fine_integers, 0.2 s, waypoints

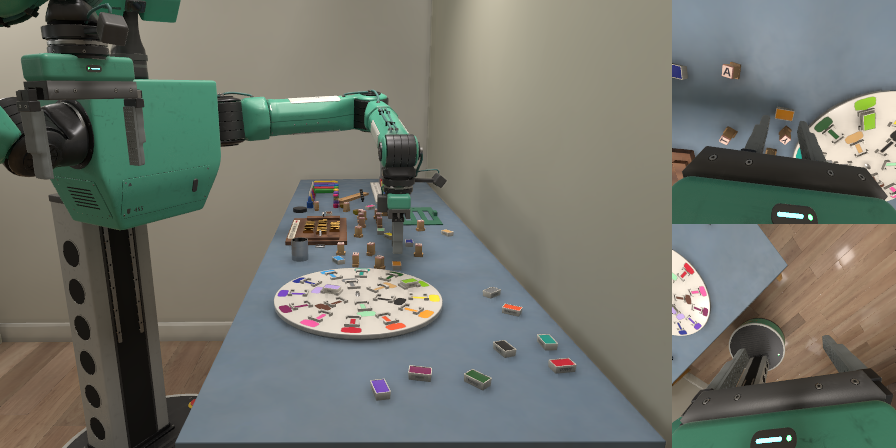R 451 -362 309, 0 0 -100, 0 -100 0, 110. L 564 262 55, 0 0 -100, 47 -88 0, 42. Base. Camera 1021 -722 387, -51 82 -25, 85 53 -1
45116,-36238,30950,-31405,2,32,11000,56407,26160,5538,-30468,-7600,22,4154,0,0,0

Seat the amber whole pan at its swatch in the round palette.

45109,-36238,30955,-31409,1,13,11000,56377,26068,5317,-30471,-7592,1,4154,-10,15,-2
